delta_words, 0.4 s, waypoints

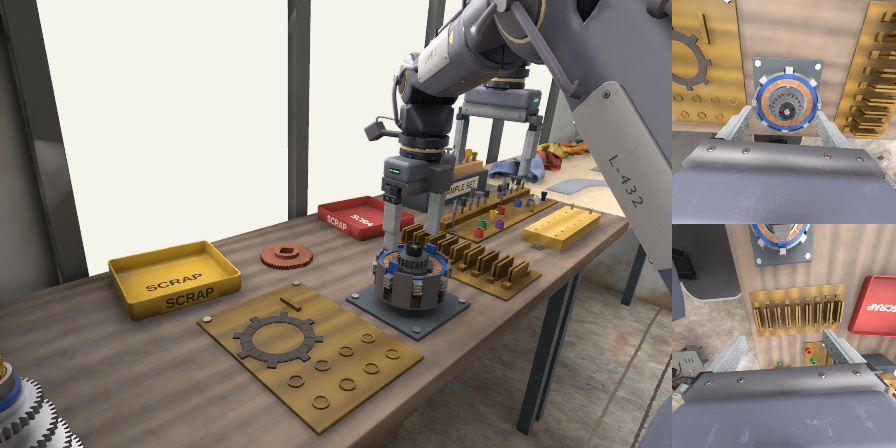R 272 162 732, 0 100 0, -69 0 72, 110. L 128 252 608, 0 100 0, 75 0 67, 90. Base. Camera 377, 1 37 93, 100 -4 0

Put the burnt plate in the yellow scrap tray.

R near 1 tipaway 0 L left 61 up 8 near 34 cw 24 close 46 B500500500
